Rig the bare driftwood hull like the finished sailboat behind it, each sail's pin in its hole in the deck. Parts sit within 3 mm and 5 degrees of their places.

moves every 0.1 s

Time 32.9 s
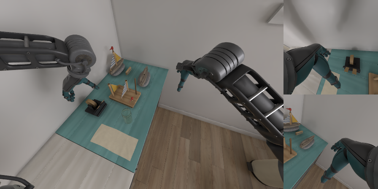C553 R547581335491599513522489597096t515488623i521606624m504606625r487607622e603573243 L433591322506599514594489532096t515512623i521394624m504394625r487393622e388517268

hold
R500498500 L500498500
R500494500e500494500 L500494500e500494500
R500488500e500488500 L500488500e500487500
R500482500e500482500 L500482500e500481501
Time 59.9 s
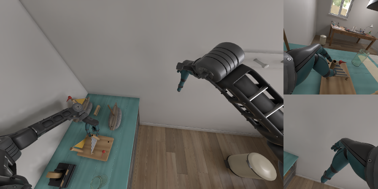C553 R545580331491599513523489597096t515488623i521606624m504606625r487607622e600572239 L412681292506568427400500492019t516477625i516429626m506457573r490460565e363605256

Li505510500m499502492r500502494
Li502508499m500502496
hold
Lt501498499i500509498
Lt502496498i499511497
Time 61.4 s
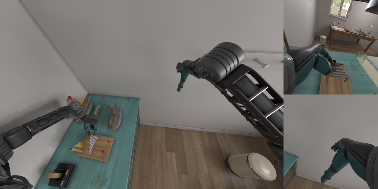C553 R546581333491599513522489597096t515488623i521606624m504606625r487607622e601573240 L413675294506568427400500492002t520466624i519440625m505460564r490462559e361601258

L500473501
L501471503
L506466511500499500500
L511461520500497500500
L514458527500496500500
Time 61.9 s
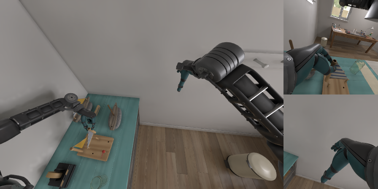C553 R545580331491599513523489597096t515488623i521606624m504606625r487607622e600572239 L415656298507568427401499489001t521466624i519440625m505460564r490462559e358588259

L516457529500496499500
L518458532500495499500
L518460533499495500500
L519461534499495500500
L519462535500495499500
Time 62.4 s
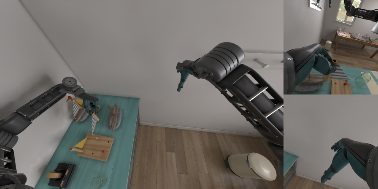C553 R545580331491599513523489597096t515488623i521606624m504606625r487607622e600572239 L425634316514568428402500481001t521466624i519440625m505460564r490462559e362594264

L520464537500495499500
L520466538500495500500
L521470538500496500500
L519476535500497500500
L514487526
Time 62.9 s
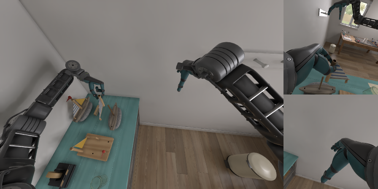C553 R546581333491599513522489597096t515488623i521606624m504606625r487607622e601573240 L436621335519568429403500474001t521466624i519440625m505460564r490462559e378602281

L508497516500499500500
L504503508
L502502504
hold
L500500501
hold
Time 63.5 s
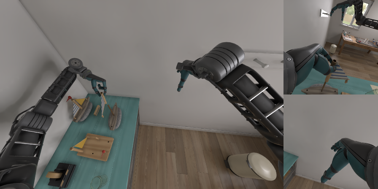C553 R546581333491599513522489597096t515488623i521606624m504606625r487607622e601573240 L438621340520568429404500473001t521466624i519440625m505460564r490462559e383603285

hold
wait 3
L500500499
hold
hold
hold
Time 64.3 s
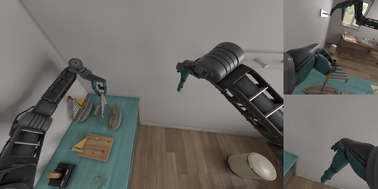C553 R545580331491599513523489597096t515488623i521606624m504606625r487607622e600572239 L437619338520568429404500473001t521466624i519440625m505460564r490462559e382602283

L500502500499500498500
L500505500499501496500
L500507500498501494500
L500507500498501494500
L500508500499501495500
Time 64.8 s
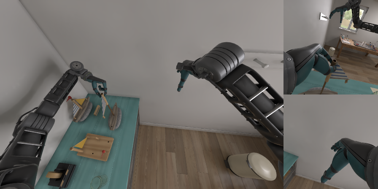C553 R545580331491599513523489597096t515488623i521606624m504606625r487607622e600572239 L437622338524564427404507475001t521466624i519440625m505460564r490462559e383604283

L500509500499501497500
L500510500
L500511500
L500515500
L500521501e502503499
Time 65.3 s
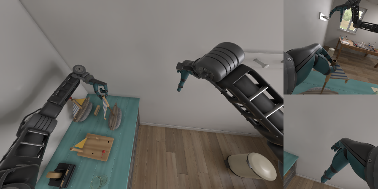C553 R546581333491599513522489597096t515488623i521606624m504606625r487607622e601573240 L438630340525563427404509475001t521466624i519440625m505460564r490462559e386607284

L500528501e504505500
L500532500e505507499
L500535500
L500536500
L500536500
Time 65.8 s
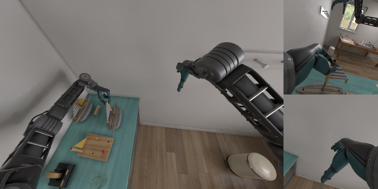C553 R546581333491599513522489597096t515488623i521606624m504606625r487607622e601573240 L438647340525563426404509475001t521466624i519440625m505460564r490462559e389611285

L500536500
L500535500
L500532500
L500524500
L500515501
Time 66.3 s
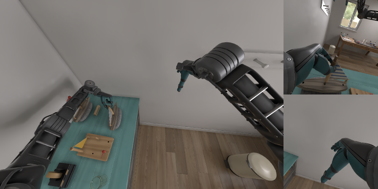C553 R546581333491599513522490597096t515488623i521606624m504606625r487607622e601573240 L438663340525563426404509475001t521466624i519440625m505460564r490462559e396615286

L500507501
L500503500
L500502500
L500501500
hold
